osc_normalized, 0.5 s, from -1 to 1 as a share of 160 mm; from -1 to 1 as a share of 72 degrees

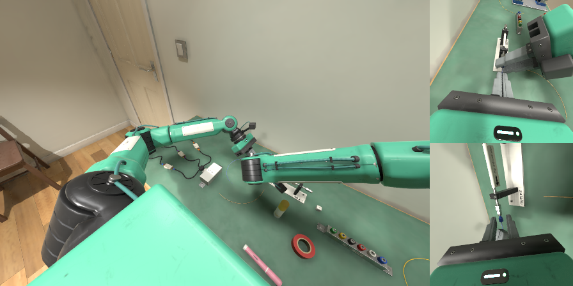R 550 132 63, 74 0 -67, -67 0 -74, 22. L 555 169 66, -2 -82 -57, -100 3 0, 1. Base. Camera 119 56 555, 57 47 -68, 63 -77 0

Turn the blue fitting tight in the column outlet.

[0.020, -0.004, 0.007, -0.001, 0.609, 0.005, 0.60, 0.000, 0.000, 0.000, 0.000, 0.000, 0.000, 0.92, 0.000, 0.000, 0.000]
